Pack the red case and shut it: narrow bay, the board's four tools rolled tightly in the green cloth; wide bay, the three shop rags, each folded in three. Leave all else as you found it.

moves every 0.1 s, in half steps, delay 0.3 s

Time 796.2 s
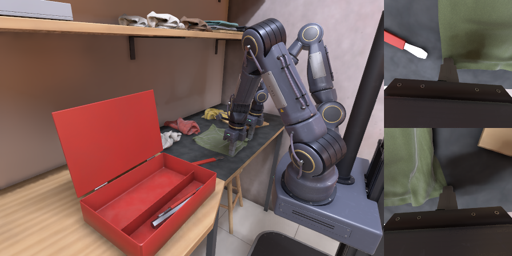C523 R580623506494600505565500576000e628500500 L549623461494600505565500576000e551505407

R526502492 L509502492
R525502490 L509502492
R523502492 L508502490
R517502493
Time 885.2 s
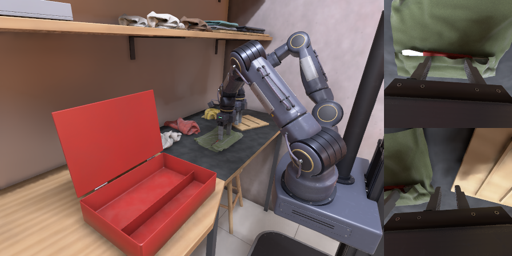C523 R569613531507600494561500580028e624508512 L545618496500600500561500579070e547519428

L511498491
L512498489
L512498489
L512498489
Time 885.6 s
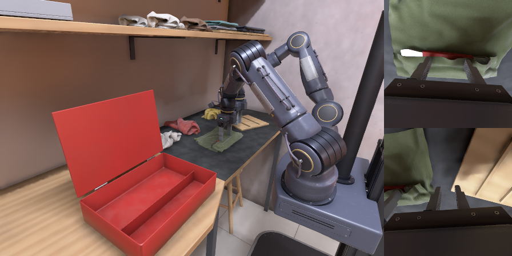C523 R569613531507600494561500580028e624508512 L546619495500600500561500579070e547519428

L512498489
L512500489
L512500489
L512498489
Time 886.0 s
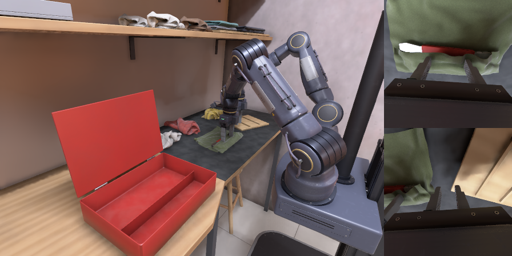C523 R569613531507600494561500580028e624508512 L549619494500600500561500579070e548518427

L512498489
hold
L502496496
L501488497
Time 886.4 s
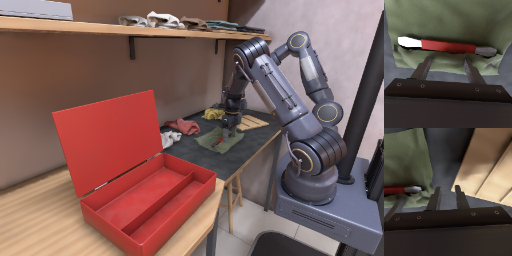C523 R569613531507600494561500580028e624508512 L551619492500600500561500579070e549517426

L501478497
L502474499
L500474500
L490476507497500495500
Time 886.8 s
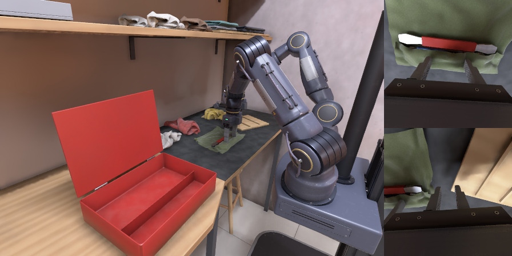C523 R569613531507600494561500580028e624508512 L552617491500600500561500579070e549516426

L480480513493500490500
L472484519491500487500
L470484520491500487500
L468484521489500488500
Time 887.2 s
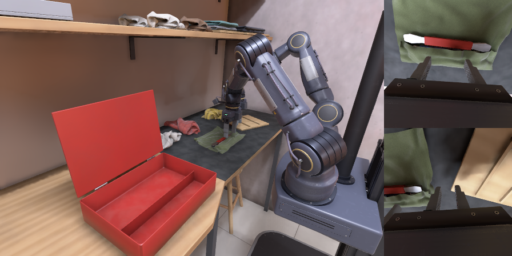C523 R569613531507600494561500580028e624508512 L550612492502600499561500580070e549515424

L470486520489500488500
L482492512
L495496503
L502498499500500500500
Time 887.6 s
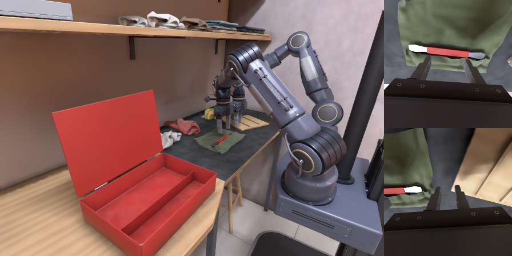C523 R569613531507600494561500580028e624508512 L544609497511599491561500579070e545521429

hold
hold
hold
L512506489504500507500
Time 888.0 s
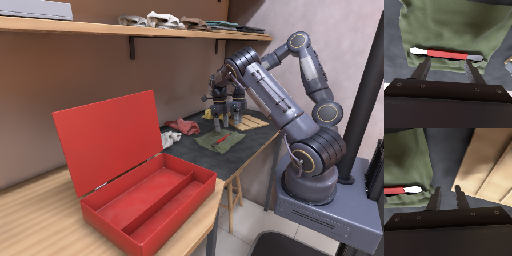C523 R569613531507600494561500580028e624508512 L542608498514598489561500579070e544524431

L524514479509500511500
L531518474511500512500
L529518475511500512500e512474478
L528518477509500513500e514476481
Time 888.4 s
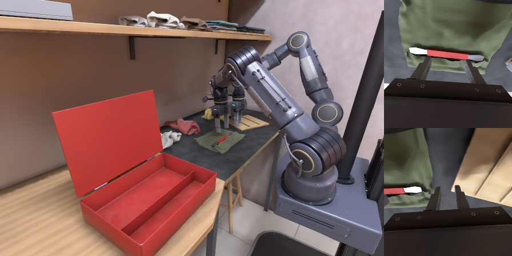C523 R569613531507600494561500580028e624508512 L544610497511599491561500579070e545523431

L529516478508500512500
L520516484506500508500
L509518492
L502518496
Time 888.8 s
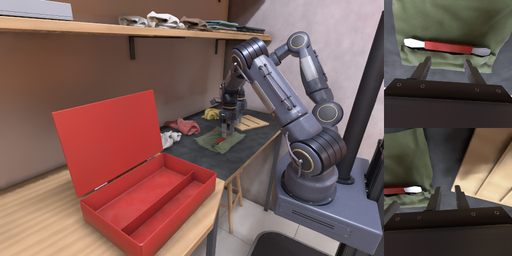C523 R569613531507600494561500580028e624508512 L549613493503600498561500580070e548517426

L502518496
hold
L502502496
L506500494
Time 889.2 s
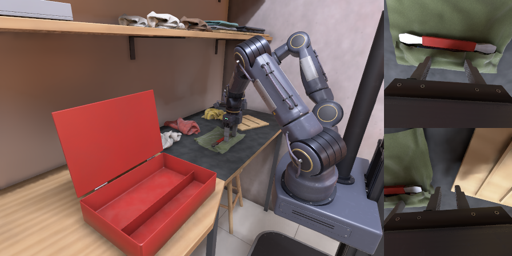C523 R569613531507600494561500580028e624508512 L552618491500600500561500579070e549516425

L511500491
L514498488
L515498487
L515498487
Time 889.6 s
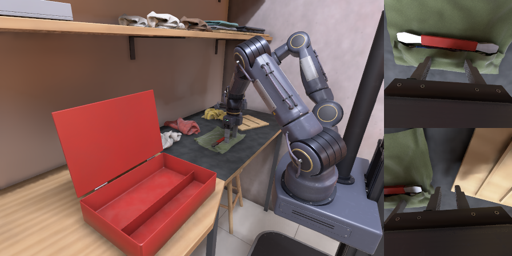C523 R569613531507600494561500580028e624508512 L553619490500600500561500580070e549516426

L514500488
L512498489
L514498488
L515498487
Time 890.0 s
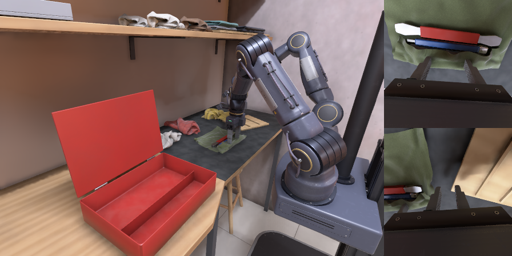C523 R569613531507600494561500580028e624508512 L556619488500600500561500580070e550514425

L515500487
L514500488
L514500488
L514498488
